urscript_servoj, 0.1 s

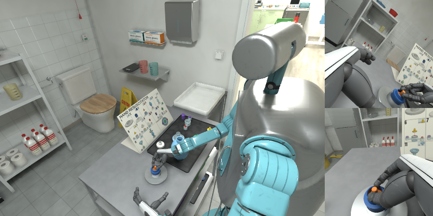R joints 12 11 -42 80 -18 -27 100, 478 -15 76, 29 68 -67, 92 -38 0, 7, tips 16 32 124, 16 63 126, 7 44 65. L joints 13 41 -56 75 24 31 97, 421 152 122, 19 -97 -17, -98 -19 0, 96, tips 15 25 115, 21 -119 116, 4 -120 117. Torso joints 423. Base. Camera 147 556 936, 34 -75 -57, -93 -37 -7
servoj([0.2140, 0.1964, -0.7374, 1.4027, -0.3081, -0.4756, 1.7454]) # right
rq_move(237) # right
set_thumb([0.016, 0.032, 0.124]) # right
set_index([0.016, 0.063, 0.126]) # right
set_middle([0.007, 0.044, 0.065]) # right
servoj([0.2343, 0.7206, -0.9785, 1.3166, 0.4235, 0.5357, 1.6911]) # left
rq_move(0) # left
set_thumb([0.015, 0.025, 0.115]) # left
set_index([0.021, -0.119, 0.116]) # left
set_middle([0.004, -0.120, 0.117]) # left
set_torso([0.423])
set_base([0.000, 0.000, 0.0000])

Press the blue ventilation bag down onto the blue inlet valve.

servoj([0.2092, 0.2303, -0.7442, 1.4639, -0.2751, -0.5103, 1.7337]) # right
rq_move(232) # right
set_thumb([0.016, 0.030, 0.124]) # right
servoj([0.2339, 0.7206, -0.9781, 1.3175, 0.4236, 0.5349, 1.6904]) # left
set_thumb([0.016, 0.025, 0.115]) # left
set_middle([0.004, -0.119, 0.117]) # left
